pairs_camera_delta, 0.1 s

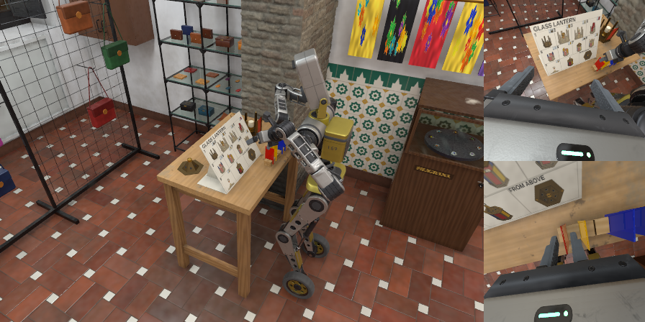R 161 -86 1961, -25 68 69, 53 -50 68, 24. L 84 -95 1507, -40 12 91, 88 -21 42, 110. Base. Camera 1223, -1 -81 -59

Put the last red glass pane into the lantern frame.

R: position x=+0 y=+12 z=+9 rotation rx=-0.1 ry=-0.1 rz=+0.0 | base forward=+0 left=+0 turn_left=+0.0
